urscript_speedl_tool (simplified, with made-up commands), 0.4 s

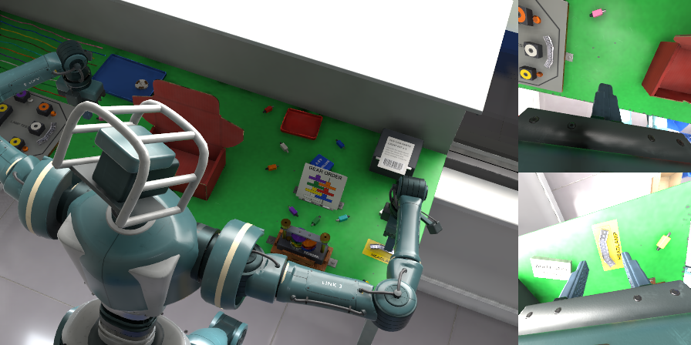R 387 1437 851, 0 100 0, -42 0 -91, 55. L -411 1341 1157, 0 100 0, 94 0 -35, 0. Base. Camera 1511, 3 81 59, 100 -3 0

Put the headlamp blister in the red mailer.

right: speedl(in_tool([-0.003, 0.006, 0.041, 0.00, 0.00, 0.00]), a=5)
right: rq_move(127)
left: speedl(in_tool([0.000, 0.000, 0.000, 0.00, 0.00, 0.00]), a=5)
left: rq_move(255)
set_base([0.000, 0.000, 0.000])
